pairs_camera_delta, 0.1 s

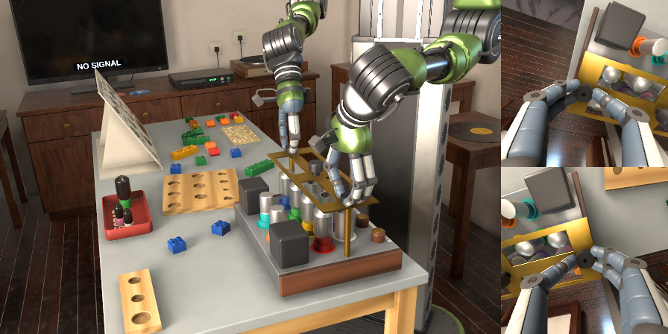R 95 -50 1144, 6 92 39, -12 -38 92, 18, tips 0 -18 145, 12 17 146, -12 16 147. L 175 49 888, 5 93 37, -49 -30 82, 17, tips 0 18 144, 12 -15 146, -12 -17 146. Base. Camera 570, -6 -92 -38

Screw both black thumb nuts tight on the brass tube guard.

R: position x=+0 y=+0 z=-1 rotation rx=-0.5 ry=+6.5 rz=+2.8 grip=+1 thumb thumb_x=+0 thumb_y=-1 thumb_z=+0 index index_x=+0 index_y=+1 index_z=+0 middle middle_x=+0 middle_y=+1 middle_z=+0 | L: position x=+1 y=-1 z=+1 rotation rx=+0.8 ry=+6.7 rz=+2.0 grip=-1 thumb thumb_x=+0 thumb_y=+1 thumb_z=+0 index index_x=+0 index_y=-1 index_z=+0 middle middle_x=+0 middle_y=-1 middle_z=+0 | base forward=+0 left=+0 turn_left=+0.0
